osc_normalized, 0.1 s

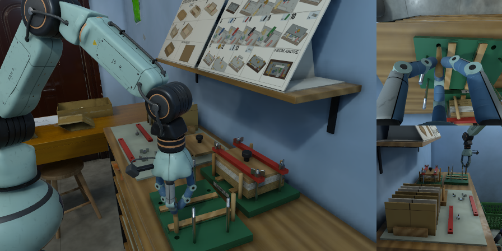R 188 -492 121, -1 1 -100, 78 63 0, 8, tips 0 -12 146, 10 6 146, -10 6 146. Base. Camera -143 -899 513, 64 68 -35, 72 -70 -4

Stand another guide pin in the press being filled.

[0.004, -0.003, -0.025, 0.005, 0.019, 0.000, 1.00, 0.000, 0.000, 0.000, 0.000, 0.000, 0.000, 0.000, 0.000, 0.000, 0.000, 0.000, 0.000]
